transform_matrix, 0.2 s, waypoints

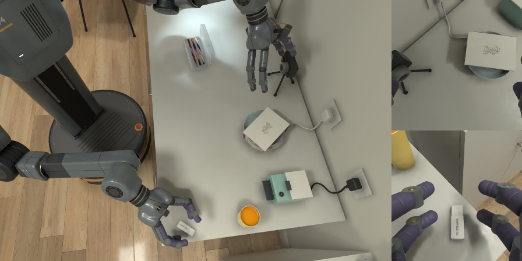R 807 -123 819, 80 9 -59, 12 -99 0, 57, tips 22 -38 176, 22 38 176, -22 38 176, -22 -38 176. L 738 434 989, 57 0 -82, -1 -100 0, 151, tips 22 92 173, 22 -92 173, -22 -92 173, -22 92 173. Camera 849 -149 1664, -24 33 -91, 79 61 1
right matrix: 0.582 0.117 0.805 0.807 0.068 -0.993 0.095 -0.123 0.810 0.000 -0.586 0.819; gripper: 0.057; thumb: 0.022 -0.038 0.176; index: 0.022 0.038 0.176; middle: -0.022 0.038 0.176; ring: -0.022 -0.038 0.176
left matrix: 0.823 -0.007 0.568 0.738 -0.006 -1.000 -0.004 0.434 0.568 0.000 -0.823 0.989; gripper: 0.151; thumb: 0.022 0.092 0.173; index: 0.022 -0.092 0.173; middle: -0.022 -0.092 0.173; ring: -0.022 0.092 0.173

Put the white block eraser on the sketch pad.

right matrix: 0.582 0.117 0.805 0.808 0.068 -0.993 0.095 -0.123 0.811 0.000 -0.586 0.805; gripper: 0.035; thumb: 0.022 -0.026 0.176; index: 0.022 0.026 0.176; middle: -0.022 0.026 0.176; ring: -0.022 -0.026 0.176
left matrix: 0.823 -0.007 0.568 0.737 -0.006 -1.000 -0.004 0.434 0.568 0.000 -0.823 0.989; thumb: 0.022 0.093 0.174; index: 0.022 -0.093 0.174; ring: -0.022 0.093 0.173
